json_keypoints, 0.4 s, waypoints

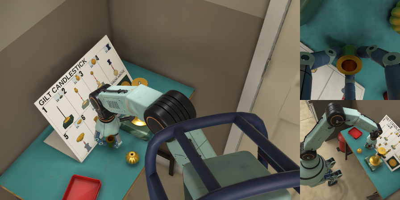R 478 -150 40, -1 1 -100, -24 97 1, 29, tips 0 -23 146, 19 10 146, -19 11 146. Base. Camera 1 430 1144, 30 -57 -76, -89 -47 0
{"arm": {"points": [479.2, -150.4, 159.6, 483.6, -173.3, 39.4, 472.0, -126.0, 39.8], "thumb": [0.0, -23.1, 146.2], "index": [19.0, 10.1, 145.8], "middle": [-19.5, 11.0, 145.8]}, "base": [0.0, 0.0, 0.000]}

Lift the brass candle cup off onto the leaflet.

{"arm": {"points": [478.0, -150.8, 152.9, 481.0, -166.5, 32.8, 473.0, -133.8, 33.1], "thumb": [0.0, -8.0, 139.4], "index": [4.0, -1.9, 137.8], "middle": [-3.4, -1.4, 136.8]}}
